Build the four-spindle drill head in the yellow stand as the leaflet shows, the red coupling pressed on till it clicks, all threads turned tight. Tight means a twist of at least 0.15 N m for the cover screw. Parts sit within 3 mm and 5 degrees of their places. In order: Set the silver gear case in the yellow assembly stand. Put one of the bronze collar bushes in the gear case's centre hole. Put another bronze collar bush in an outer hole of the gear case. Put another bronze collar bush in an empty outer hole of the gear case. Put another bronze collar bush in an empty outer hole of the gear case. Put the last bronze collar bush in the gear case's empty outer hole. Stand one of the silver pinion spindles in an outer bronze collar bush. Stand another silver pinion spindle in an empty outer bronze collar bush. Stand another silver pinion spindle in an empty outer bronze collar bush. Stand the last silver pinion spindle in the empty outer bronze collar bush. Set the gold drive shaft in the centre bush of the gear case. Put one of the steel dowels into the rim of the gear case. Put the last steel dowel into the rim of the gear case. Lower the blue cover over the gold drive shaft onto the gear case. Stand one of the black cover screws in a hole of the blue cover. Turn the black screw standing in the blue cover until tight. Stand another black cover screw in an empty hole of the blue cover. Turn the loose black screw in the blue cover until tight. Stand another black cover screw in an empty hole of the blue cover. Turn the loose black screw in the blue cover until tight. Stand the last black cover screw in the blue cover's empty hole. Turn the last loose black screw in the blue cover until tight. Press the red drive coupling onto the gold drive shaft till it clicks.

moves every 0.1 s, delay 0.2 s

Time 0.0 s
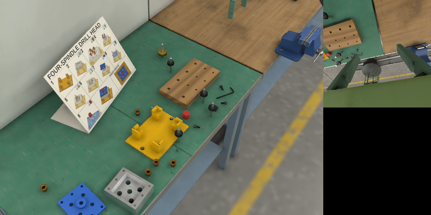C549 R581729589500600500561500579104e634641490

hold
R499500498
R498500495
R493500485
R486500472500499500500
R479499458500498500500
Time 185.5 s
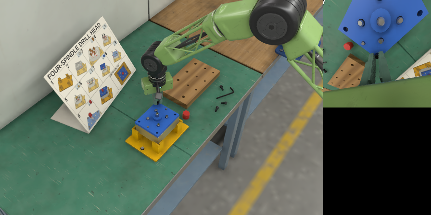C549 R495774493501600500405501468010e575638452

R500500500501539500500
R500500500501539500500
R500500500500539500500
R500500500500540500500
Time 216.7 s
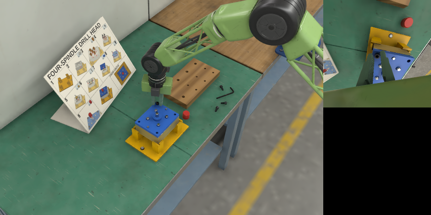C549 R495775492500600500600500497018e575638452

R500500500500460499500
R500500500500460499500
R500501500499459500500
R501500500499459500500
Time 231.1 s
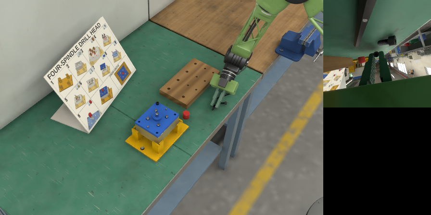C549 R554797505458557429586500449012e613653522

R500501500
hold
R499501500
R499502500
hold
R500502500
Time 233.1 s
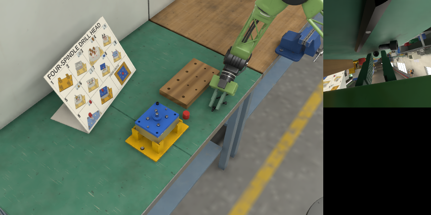C549 R554798505458557429586499449022e612655523

R500500500500500500478
hold
hold
hold
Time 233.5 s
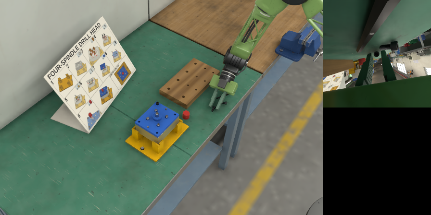C549 R554799506459557429587500450017e612655523

hold
hold
hold
hold
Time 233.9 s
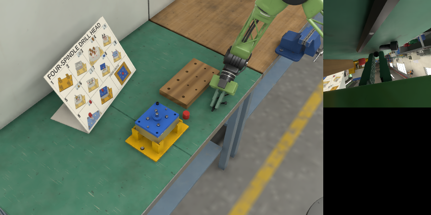C549 R554799506459557429587500450012e612655523

R499496499501499501500
R496489497503497504500
R491475492508492508500
R485462487513487513500
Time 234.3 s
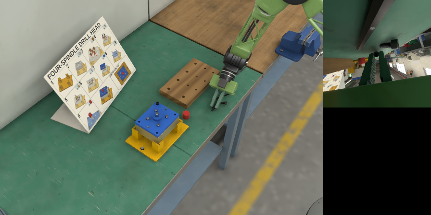C549 R553796505459558429588503452012e612653522

R479452482517483518500
R475449480520479520500
R473451478521477521500
R473457478521476521500
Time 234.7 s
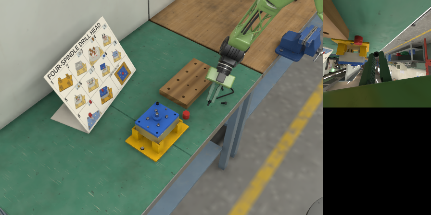C549 R544777498461564434592535480012e616636506

R473472478521475520500
R473485478520475520500
R473496478520474519500
R474500478520473518500
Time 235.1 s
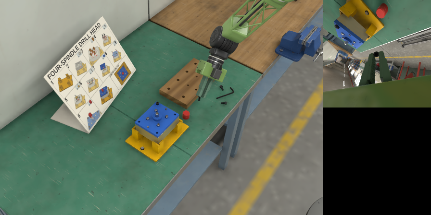C549 R532763488463572441574561528012e616625490

R473501478520473518500
R473502479520472517500
R474502479520471516500
R474502478519471515500
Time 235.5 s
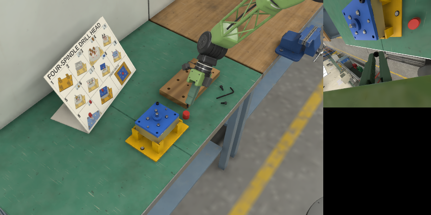C549 R521764478466579449534561572012e611625479

R473501479519471515500
R473501479519470514500
R474500478518469513500
R474501478518469512500
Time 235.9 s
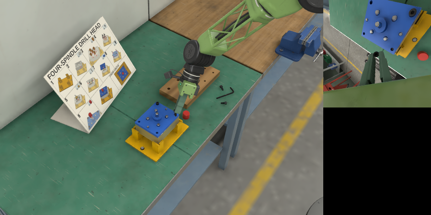C549 R511764470468584457490542590012e606626472

R475501480518470511500
R476502481516472509500
R481506485512477507500
R487510490508484505500
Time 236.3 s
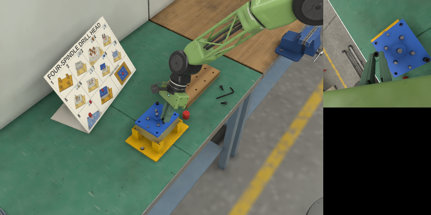C549 R498765459471590467439509579012e599630459

R494510495504492503500
R498510498502497501500
R500507500
hold
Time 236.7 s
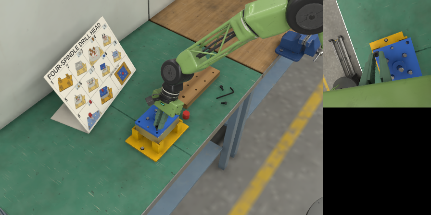C549 R494769456472591470427500568012e595633457

hold
hold
hold
hold
R500501500501500499500
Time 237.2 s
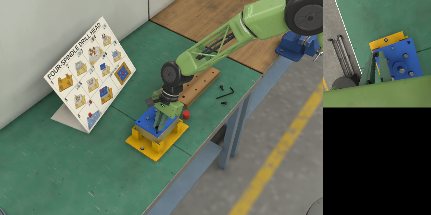C549 R495770456472591470427500568012e595634457

R500503500
R500504499
R501504500
R501504500
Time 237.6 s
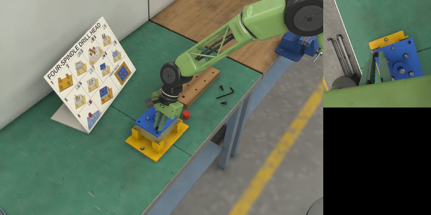C549 R495771456473592471427500568012e595634456

R500504500
R499504500
R500504500
R500505500
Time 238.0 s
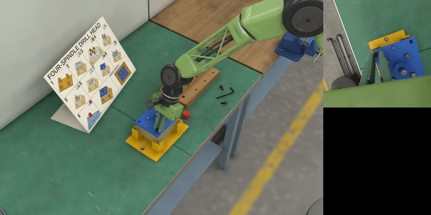C549 R495773456473592471427500568012e594635457

R500504500
R500503500
hold
hold
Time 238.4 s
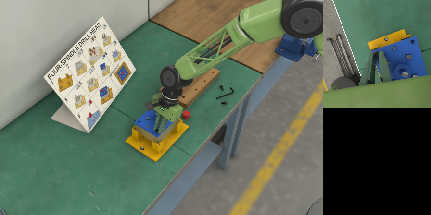C549 R495775456473592471427500568012e593636457

R500501500500500500510
R500501500500500500507
hold
hold
hold
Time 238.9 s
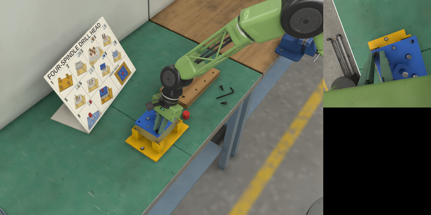C549 R495774457472592471427500568018e593636457

hold
R500496499501499500500
R501490499502496500500
R501485499505489502500
R500485500508481503500
